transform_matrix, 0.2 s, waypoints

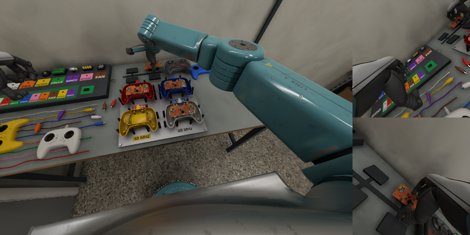R 735 2 19, 0 0 -100, 100 1 0, 20, tips 16 21 107, 17 70 107, 6 44 70. L 528 361 142, 0 0 -100, -100 0 0, 28, tips 16 -17 107, 16 -77 108, 6 -43 74. Base. Camera 199 -13 400, 50 -10 -86, -19 -98 0
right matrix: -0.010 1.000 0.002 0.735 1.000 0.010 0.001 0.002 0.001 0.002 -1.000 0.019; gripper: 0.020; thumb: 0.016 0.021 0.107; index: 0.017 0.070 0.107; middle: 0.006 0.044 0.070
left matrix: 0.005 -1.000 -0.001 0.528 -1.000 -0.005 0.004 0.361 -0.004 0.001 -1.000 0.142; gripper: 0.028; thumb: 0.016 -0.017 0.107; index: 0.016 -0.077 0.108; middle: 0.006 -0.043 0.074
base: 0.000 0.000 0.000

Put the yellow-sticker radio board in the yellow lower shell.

right matrix: -0.010 1.000 0.001 0.731 1.000 0.010 0.001 0.003 0.001 0.001 -1.000 0.054; gripper: 0.005; thumb: 0.016 0.027 0.105; index: 0.018 0.064 0.105; middle: 0.006 0.044 0.067
left thumb: 0.016 -0.017 0.106
